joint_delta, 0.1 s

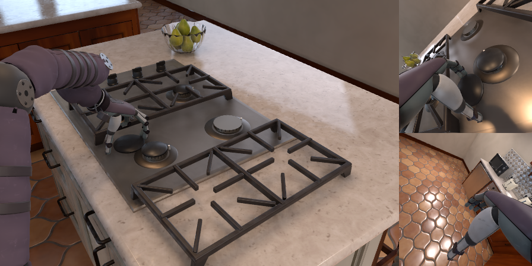R joints -41 17 2 96 -47 58 59, 564 22 228, 0 0 -100, 100 0 0, 114, tips 15 -24 137, 21 109 141, 4 109 141, -13 110 136, -28 111 118. L joints 130 13 37 83 28 40 -64, 2 811 15, -4 4 -100, -61 -79 -1, 104, tips 15 18 140, 24 -101 140, 6 -101 140, -9 -32 70, -22 -32 62. Torso joints 448. Camera 411 -19 635, -19 81 -55, 98 21 -2

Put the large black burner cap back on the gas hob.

L494453445558559481502499t500499500i500501500m501501501r500500500l500500500
